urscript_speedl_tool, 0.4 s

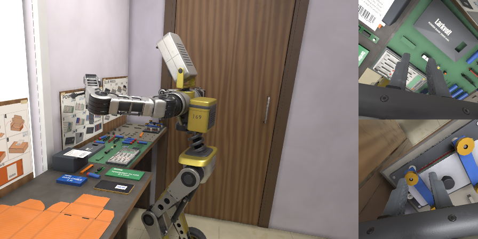R -113 424 1828, 0 100 0, -51 0 -86, 34. L -433 313 1176, 0 100 0, -30 0 96, 27. Base. Camera 515, 2 23 97, 100 -7 0

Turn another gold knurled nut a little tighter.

speedl(in_tool([0.047, 0.129, 0.014, 0.01, -0.01, -0.67]), a=5) # right
rq_move(176) # right
speedl(in_tool([0.000, 0.000, 0.000, 0.00, 0.00, 0.00]), a=5) # left
rq_move(193) # left
set_base([0.000, 0.000, 0.000])
